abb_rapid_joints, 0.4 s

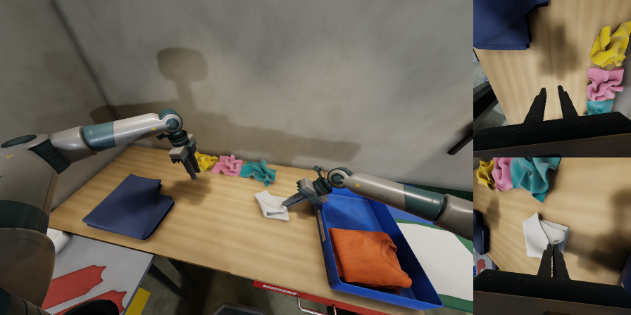R joints 68 48 -90 100 -81 50 42, 579 -142 41, 0 58 -82, 0 -82 -58, 4. L joints 81 53 -83 105 -89 83 -39, 588 274 167, 0 -17 -98, 100 0 0, 30. Torso joints 745. Base. Camera 140 14 678, 75 12 -65, 16 -99 0
T_ROB_R: MoveAbsJ [68.1,47.9,-90.2,99.8,-81.5,49.8,41.6], vmax, fine, tool0;
T_ROB_R: g_MoveTo 3.9;
T_ROB_L: MoveAbsJ [80.9,53.2,-82.8,105.5,-89.1,83.4,-38.6], vmax, fine, tool0;
T_ROB_L: g_MoveTo 30.0;
Set_torso [744.7];
Set_base [0.0,0.0,0.0];

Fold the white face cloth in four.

T_ROB_R: MoveAbsJ [73.6,44.7,-92.8,102.9,-87.7,54.7,52.9], vmax, fine, tool0;
T_ROB_R: g_MoveTo 0.0;
Set_base [0.0,0.1,0.0];
